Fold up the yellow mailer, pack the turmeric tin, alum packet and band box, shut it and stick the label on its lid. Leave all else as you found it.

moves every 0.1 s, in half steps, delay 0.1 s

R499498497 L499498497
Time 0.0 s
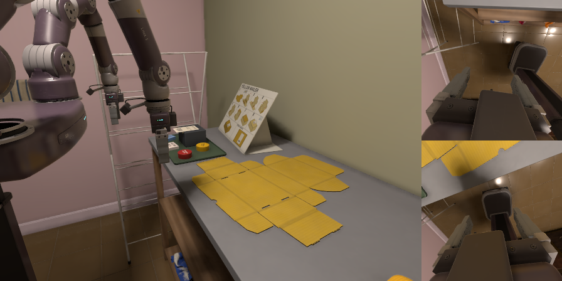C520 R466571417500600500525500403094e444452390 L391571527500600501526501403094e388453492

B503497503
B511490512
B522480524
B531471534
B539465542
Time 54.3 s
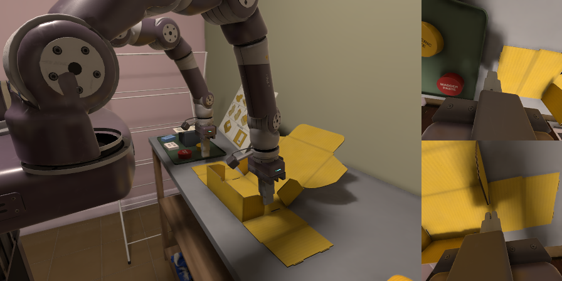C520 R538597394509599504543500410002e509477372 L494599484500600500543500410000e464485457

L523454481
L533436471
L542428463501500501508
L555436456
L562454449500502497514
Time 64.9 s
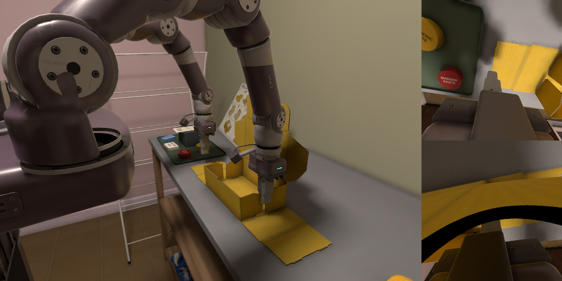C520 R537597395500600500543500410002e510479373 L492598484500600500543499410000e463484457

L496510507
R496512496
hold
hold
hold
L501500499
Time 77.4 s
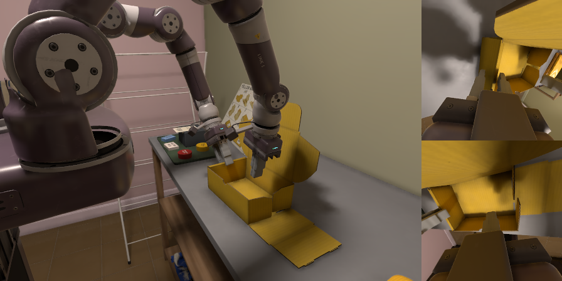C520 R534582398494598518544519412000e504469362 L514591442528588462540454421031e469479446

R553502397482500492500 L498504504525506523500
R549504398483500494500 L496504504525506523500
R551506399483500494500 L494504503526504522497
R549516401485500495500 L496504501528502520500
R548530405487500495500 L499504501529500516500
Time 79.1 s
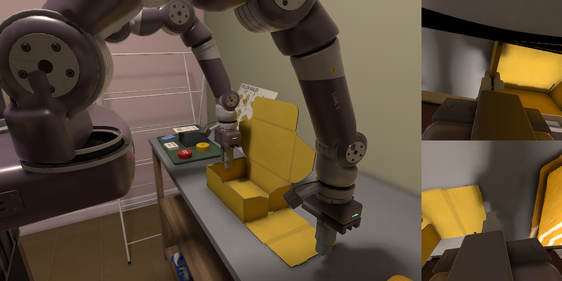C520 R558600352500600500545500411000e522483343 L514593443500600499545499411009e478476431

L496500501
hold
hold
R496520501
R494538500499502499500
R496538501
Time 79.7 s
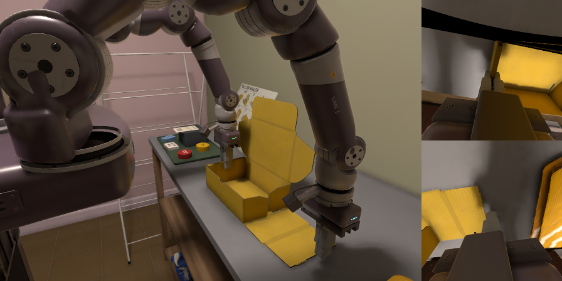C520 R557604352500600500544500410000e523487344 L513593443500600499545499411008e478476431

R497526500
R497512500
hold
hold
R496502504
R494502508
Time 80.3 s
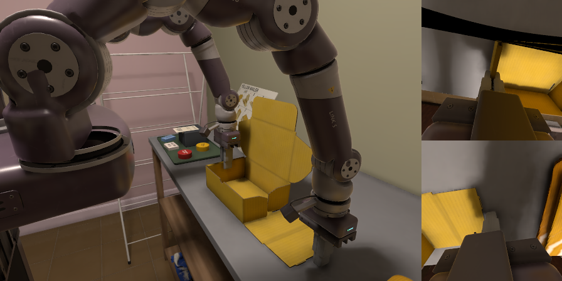C520 R557608352500600500544500410000e523489344 L513593443500600500545500410008e478476431

R491500511
R491500511
R493500510
hold
hold
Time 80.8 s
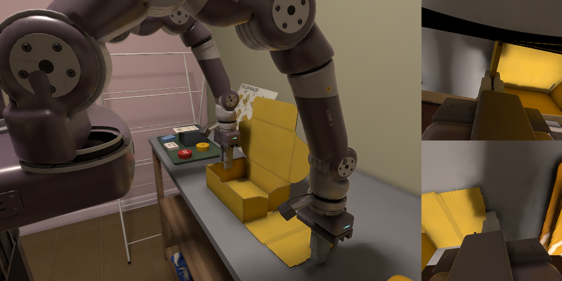C520 R556608354501600499544499410000e523489345 L513593443500600500545500410008e478476431

hold
R496500504
hold
R496498507
R496498504501500501500
L497500500500500500500
R497498503 L499500499
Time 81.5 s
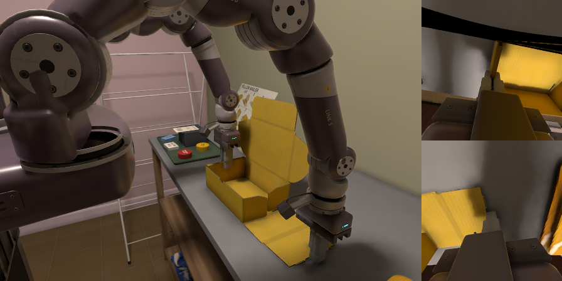C520 R556608354500600500544500410000e523489345 L513593443500600500545500410008e478476431

hold
hold
R496488504508500503500
R494480508515500507500
R493476510522500512500
R491478508528500515500
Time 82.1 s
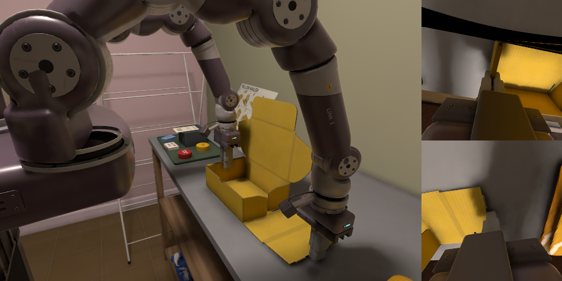C520 R556605355497600507543508410000e523487342 L513593443500600500545500411009e478476431

R493480510531500515500
R493480513534500515500
R491478517534500515500
R488474520534500515500
R484466529531502509500
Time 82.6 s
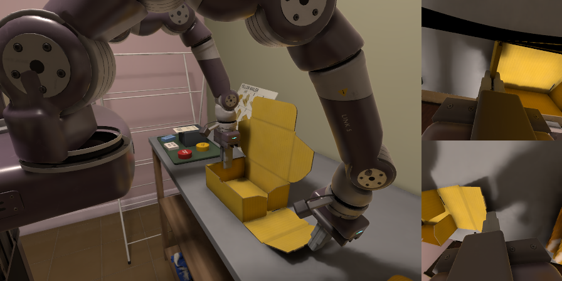C520 R555600357484593534540538417000e525489333 L513592443500600500545500411009e478476431

R478460540527506502500
R473464547521506499500
R472482549516502502500
R478518540511500503500
R484554526508500506500
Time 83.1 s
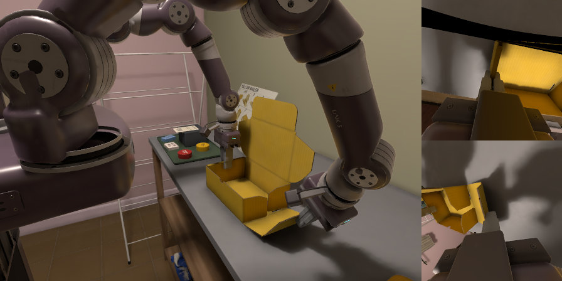C520 R550593367483584552537554424000e523487334 L513592443500600500545500411008e478476431

R487566521508498506500
R491556514506498503500
R491532508
R494506506
R491476511503502500500
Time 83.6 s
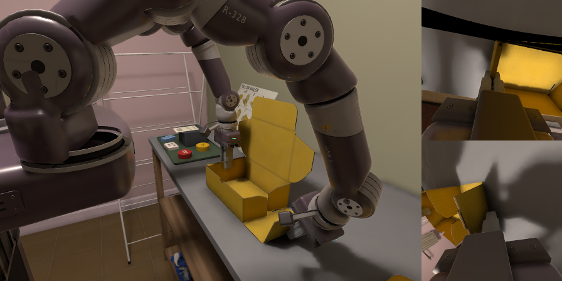C520 R548605371479581555536559427000e525498335 L513593443500600500545500411008e478476431

R487452521507504499500
R482442531509506495500
R478444538507508493518
R475448546506506494500
R472456552504502499505
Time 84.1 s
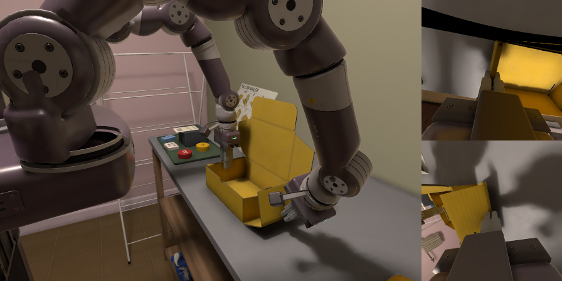C520 R545593378486579560534561428018e519485338 L513593443500600500545500411008e478476431

R470466556
R472478554
R475494546
R481506532
R488506517
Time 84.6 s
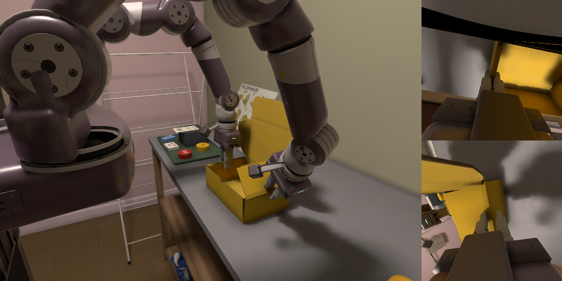C520 R538587391486578561534561429022e514481346 L513593443500600500545500410008e478476431

R494504506
hold
hold
R494506506
R494510508
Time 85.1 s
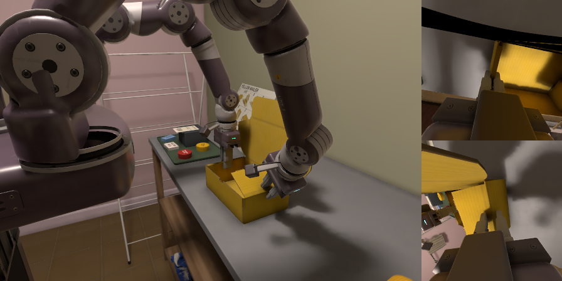C520 R538588392486578561534562429022e514482346 L513593443500600500545500410008e478476431

R493512510
R493514510
R494516508
R496516504
hold
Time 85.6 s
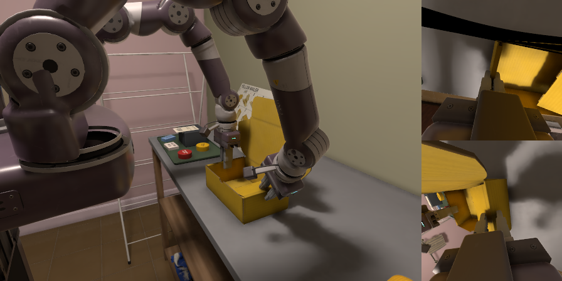C520 R537590394486578561534562429022e514484347 L513593443500600500545500411008e478477431

R496510501499500499497
R496510501499500499509
R496508501499500499490
hold
R496508501500502500510
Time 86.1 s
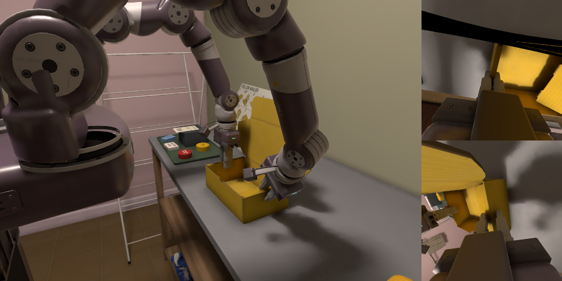C520 R537591394486578561535561429018e514484348 L513593443500600500545500411008e478476431

R496506501501502501504
R497504503
hold
hold
L497500497500500500514
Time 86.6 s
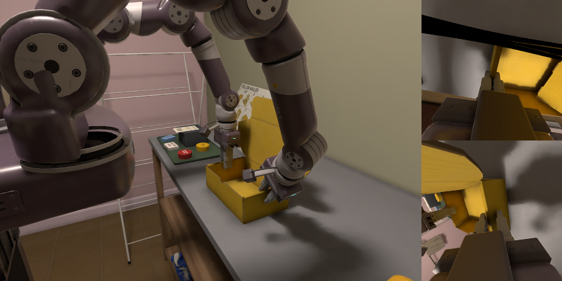C520 R537592394486579560534561428023e514485348 L513593443500600500545500410008e478476431

hold
hold
R499498499
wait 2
L499482501
L500452500500502500500
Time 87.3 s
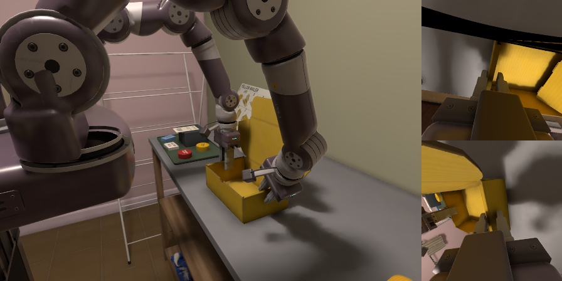C520 R537592394486578561534561429023e514485348 L513592443500600500545500410022e478475431

L509446478
L526464440499502499500
L539486413500500497490
L543504406500500494500
L545516405497500491489
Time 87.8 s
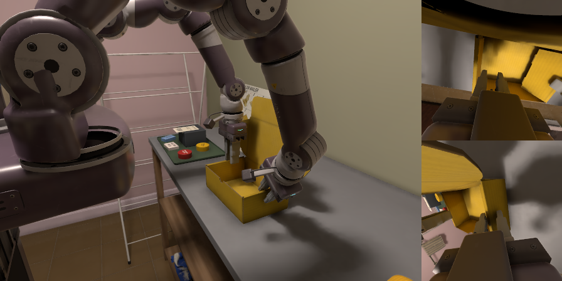C520 R537592394486578561534561429023e514485348 L520584429501600501544500410012e479471419

L543522406496500490500
L535532417490500487495
L526546440479500484500
L517552459469500482500
L511548473466498482500
